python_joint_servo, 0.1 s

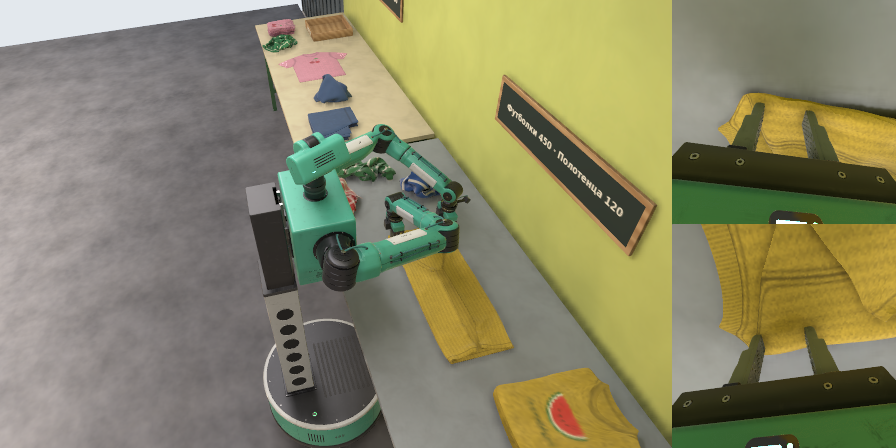R joints 81 -13 -110 86 82 -72 101, 402 205 817, -1 0 -100, 0 -100 0, 46. L joints 85 33 -110 84 92 -71 50, 622 198 818, -10 0 -100, 0 -100 0, 44. Torso joints 652. Base. Camera -101 -1220 2297, 13 73 -68, 97 -23 -6
right.servo_j([1.411, -0.219, -1.913, 1.502, 1.433, -1.252, 1.769])
right.gripper.move(0.046)
left.servo_j([1.478, 0.577, -1.916, 1.463, 1.609, -1.231, 0.880])
left.gripper.move(0.044)
torso.move(0.652)
base.move(0.000, 0.000, 0.000)

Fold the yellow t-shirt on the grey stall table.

right.servo_j([1.407, -0.220, -1.916, 1.498, 1.431, -1.249, 1.767])
left.servo_j([1.473, 0.576, -1.916, 1.459, 1.609, -1.228, 0.878])
left.gripper.move(0.047)
